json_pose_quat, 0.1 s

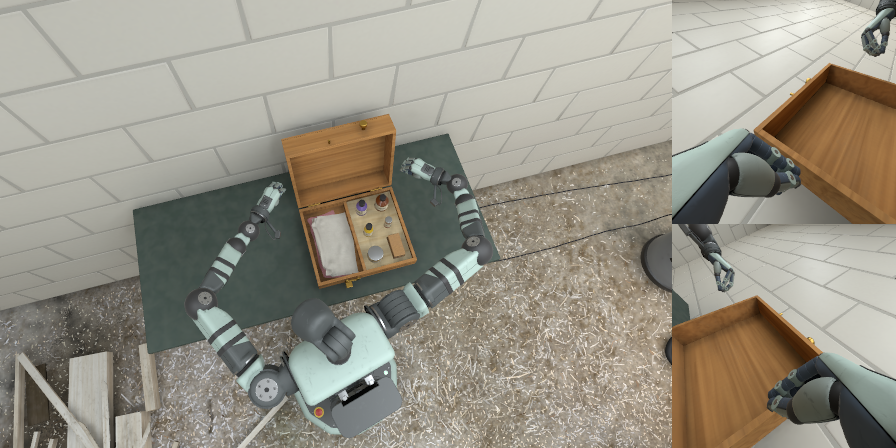R 507 -522 1095, 62 30 -73, 60 42 68, 0, tips 12 36 104, 18 44 106, 3 41 105, -10 42 102. L 639 -97 1115, 46 -57 -68, -34 60 -73, 0, tips 12 -36 105, 18 -43 106, 3 -43 105, -11 -42 102. Base. Camera -25 29 2484, 32 -16 -94, -48 -88 -1
{"right": {"position": [0.507, -0.522, 1.095], "rotation": [0.215, 0.444, 0.816, 0.301], "gripper": 0.000, "thumb": [0.012, 0.036, 0.104], "index": [0.018, 0.044, 0.106], "middle": [0.003, 0.041, 0.105], "ring": [-0.010, 0.042, 0.102]}, "left": {"position": [0.639, -0.097, 1.115], "rotation": [0.150, -0.259, 0.880, -0.368], "gripper": 0.000, "thumb": [0.012, -0.036, 0.105], "index": [0.018, -0.043, 0.106], "middle": [0.003, -0.043, 0.105], "ring": [-0.011, -0.042, 0.102]}, "base": [0.000, 0.000, 0.000]}

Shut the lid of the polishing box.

{"right": {"position": [0.518, -0.542, 1.103], "rotation": [0.228, 0.464, 0.793, 0.321], "thumb": [0.012, 0.041, 0.103], "index": [0.017, 0.041, 0.105], "middle": [0.004, 0.041, 0.105], "ring": [-0.010, 0.043, 0.102]}, "left": {"position": [0.655, -0.103, 1.120], "rotation": [0.155, -0.275, 0.869, -0.380], "thumb": [0.013, -0.038, 0.104], "index": [0.018, -0.041, 0.106], "middle": [0.003, -0.042, 0.105]}}
